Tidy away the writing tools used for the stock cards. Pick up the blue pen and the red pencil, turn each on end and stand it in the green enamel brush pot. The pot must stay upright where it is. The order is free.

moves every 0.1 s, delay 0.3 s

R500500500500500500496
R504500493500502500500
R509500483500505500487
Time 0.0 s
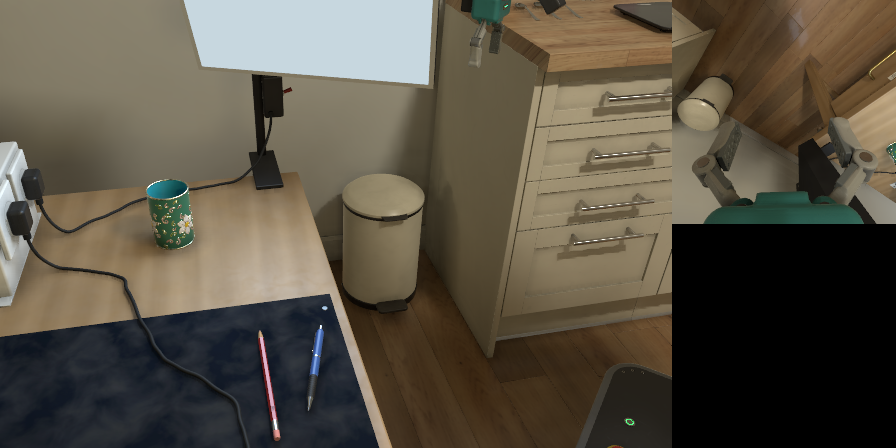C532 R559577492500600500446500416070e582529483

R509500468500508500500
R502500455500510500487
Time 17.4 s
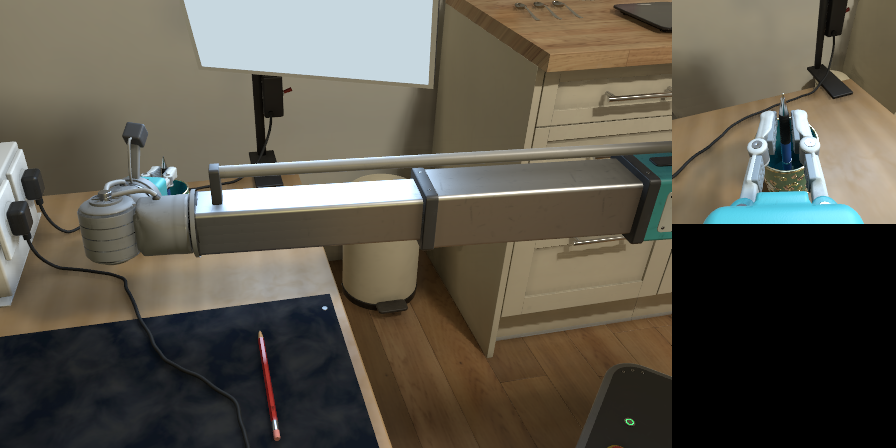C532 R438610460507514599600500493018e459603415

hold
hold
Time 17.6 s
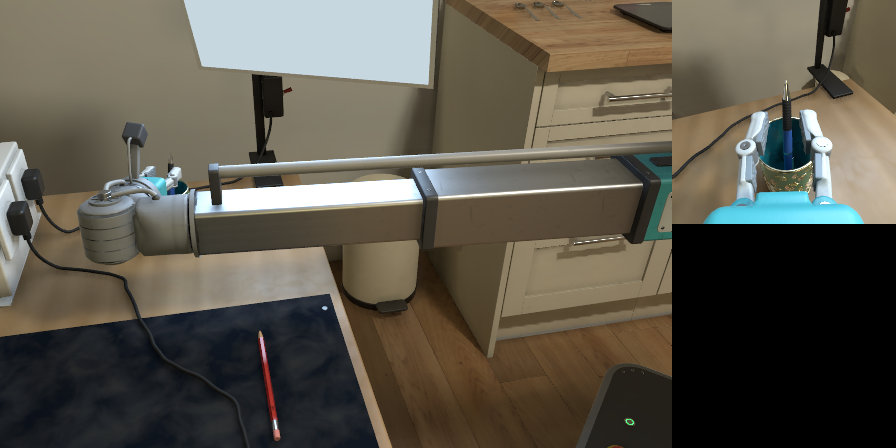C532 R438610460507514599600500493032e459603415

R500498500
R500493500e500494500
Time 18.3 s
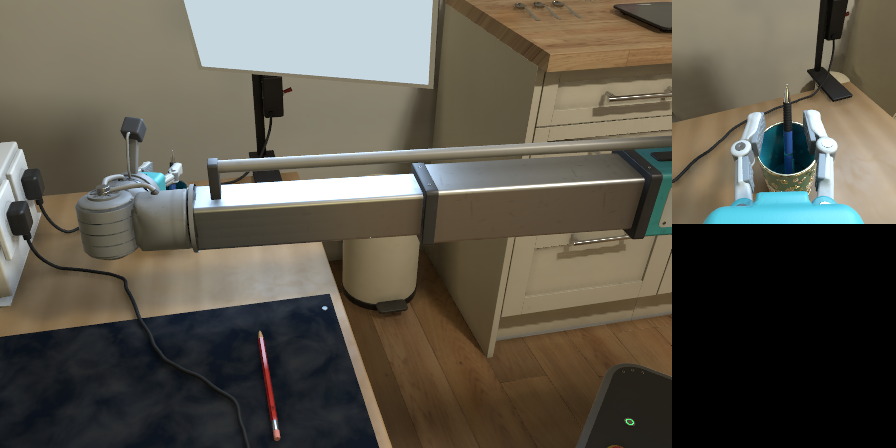C532 R438606460507514599600500493032e458598415

R500474500e500478500
R501475500e500478500
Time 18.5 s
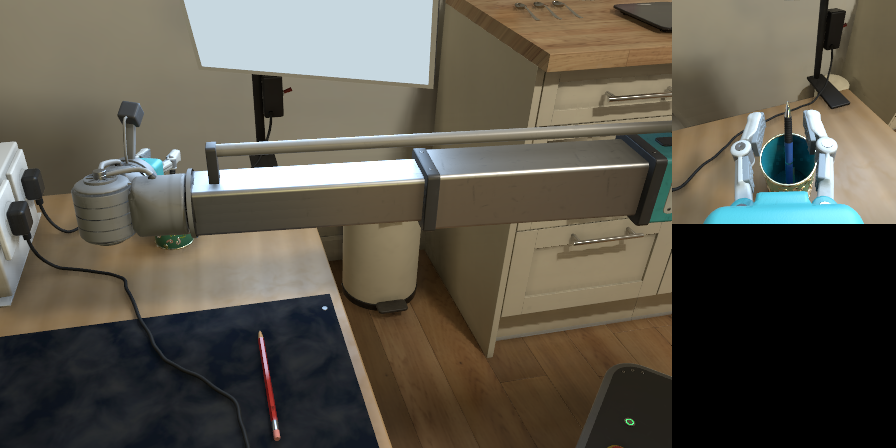C532 R438600460507513599600500493032e459593415

R500479500e500478500
R500487500e500484500
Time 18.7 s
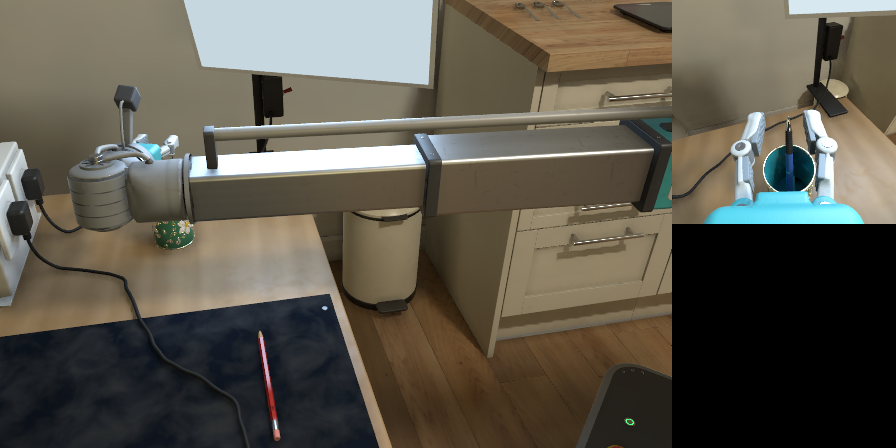C532 R438595460507512599600500493032e458588415

R500495500
hold
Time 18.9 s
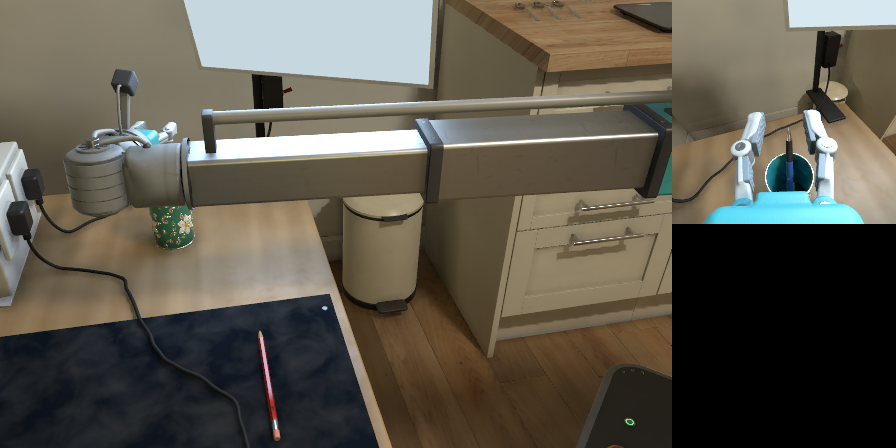C532 R438590460507513599600500493032e459583415

hold
hold
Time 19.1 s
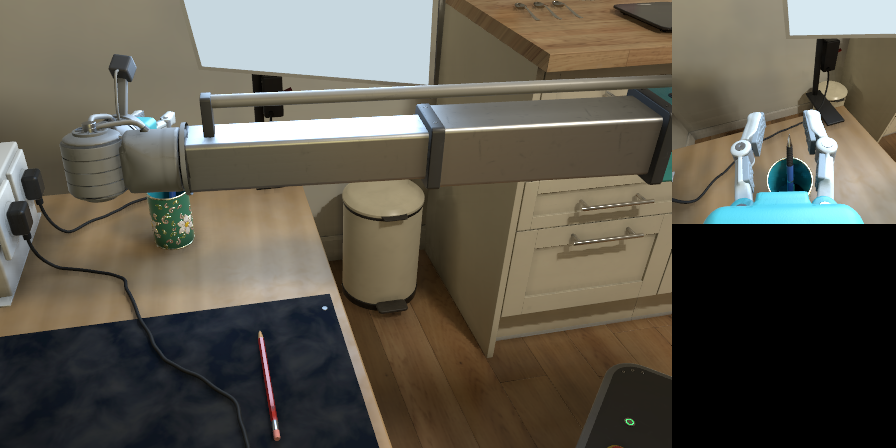C532 R438588460507514599600500493032e459581415

R504506497496499499500
R508514494491498499500
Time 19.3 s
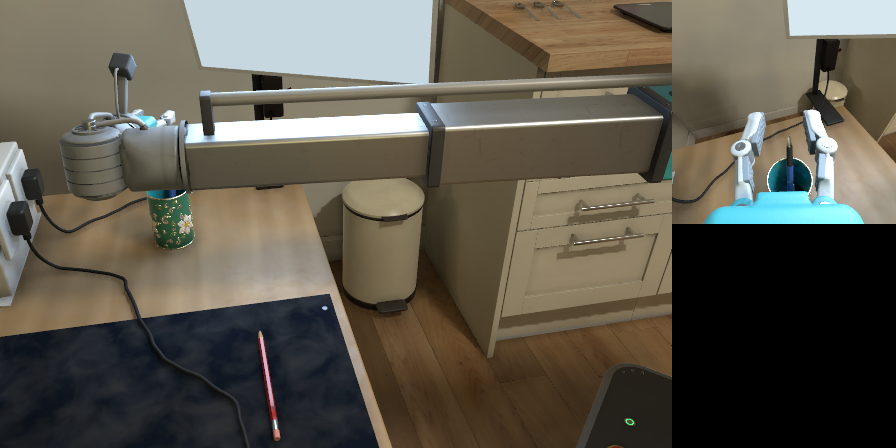C532 R438588460507514599600500493032e459581415

R512521490487498499500
R514526486484498499500
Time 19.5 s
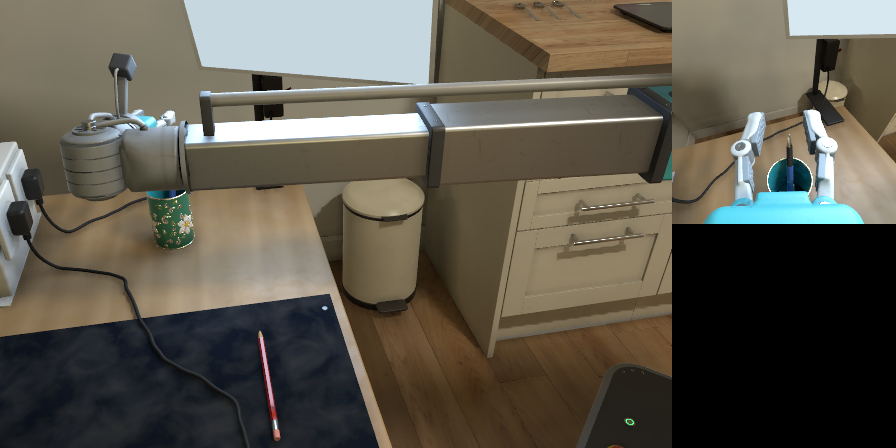C532 R438589460507516598600499493032e459581415

R516529482482497499500
R516529481481497499500
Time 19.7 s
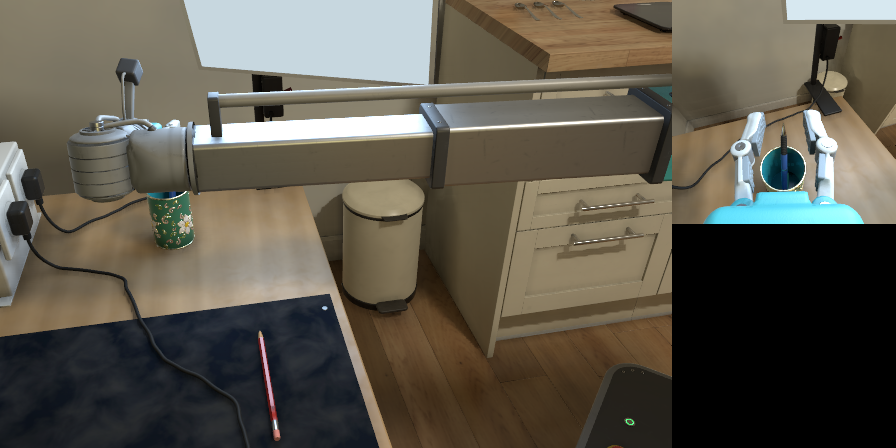C532 R441593458506525597600498495032e462581414

R516528479482497498500
R516526477482497498500
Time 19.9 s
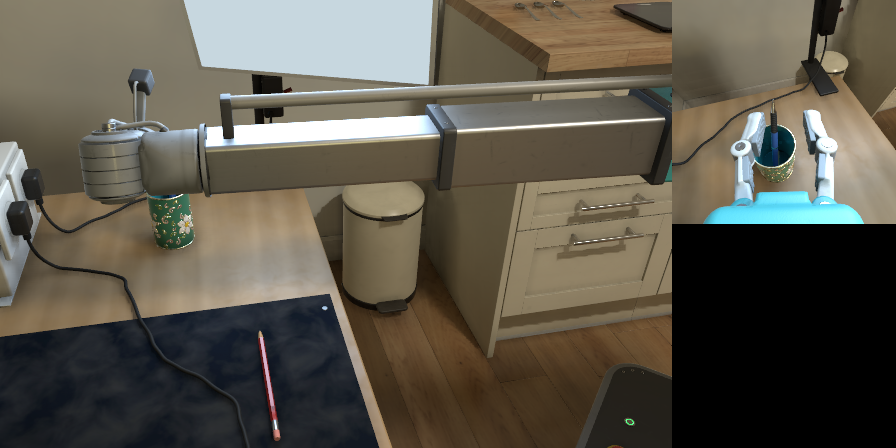C532 R444599454504538593600497497032e467581413

R518526475481497499500
R518525475481497499500
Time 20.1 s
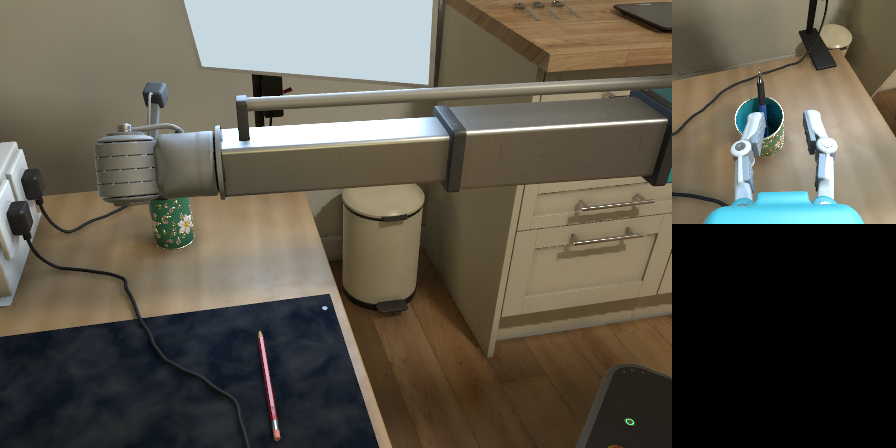C532 R448605449502550587600496500032e471581411

R518523473482497498500
R518521470482497498500
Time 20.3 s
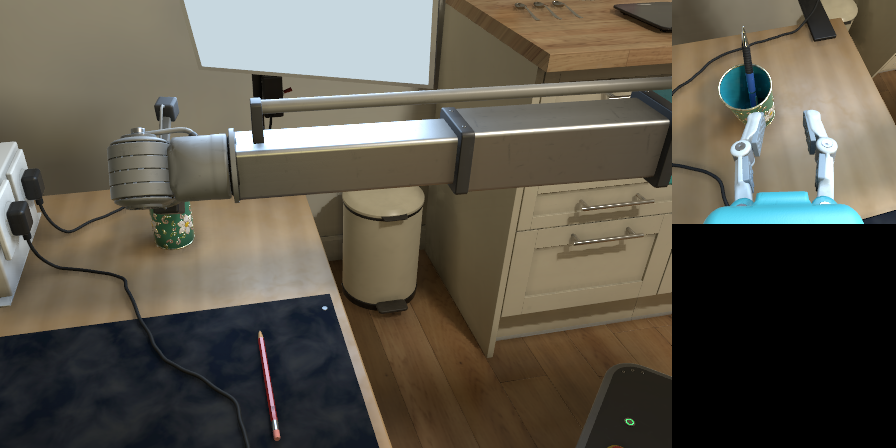C532 R451611444501561579600495503032e475581410

R518520469481497499500
R519518469481497499500
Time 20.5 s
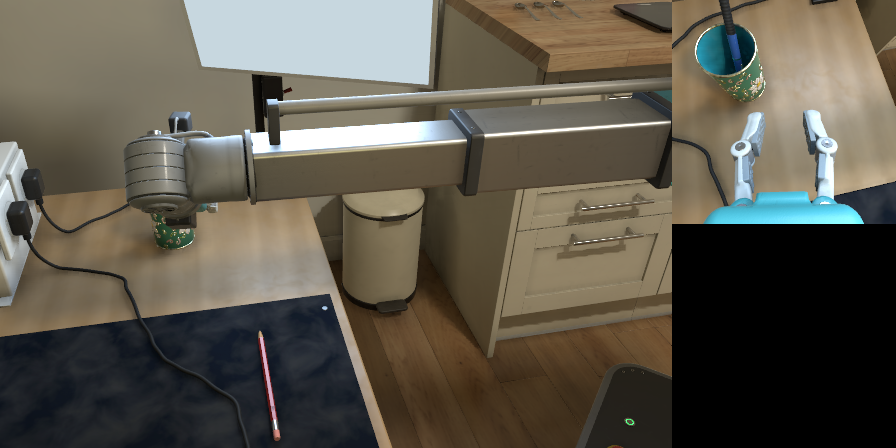C532 R455616438500571570600494506032e479581409

R519516468482497498500
R519515466482497498500
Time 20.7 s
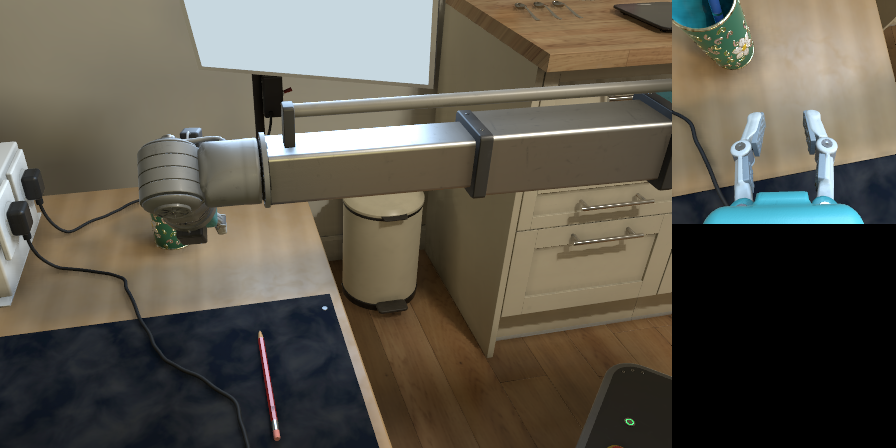C532 R459620431499580560599495509032e484581407

R520513465481498499500
R521511464481498499500
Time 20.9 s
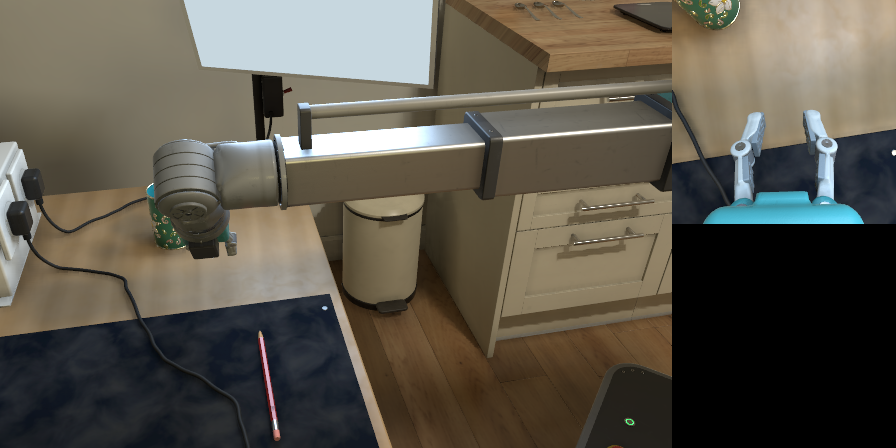C532 R463624424499587549599495512032e488581406

R521509464482497498500
R520507464482497498500
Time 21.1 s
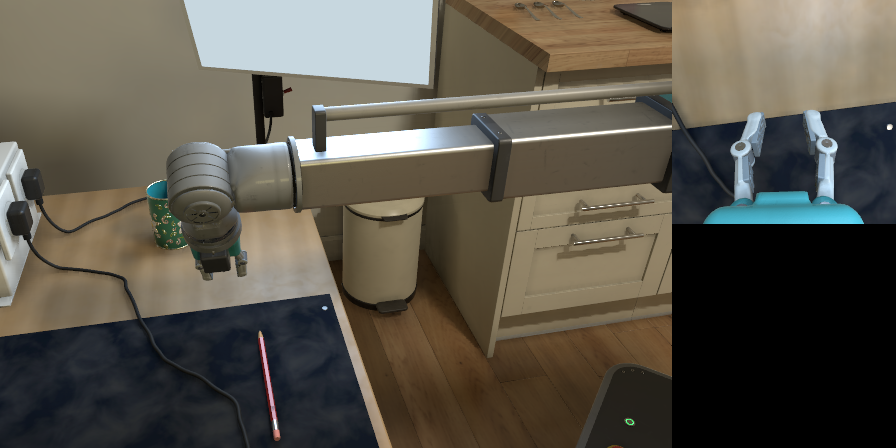C532 R467627416498593536599496514032e492581404

R518504468484497499500
R516502473486498499500
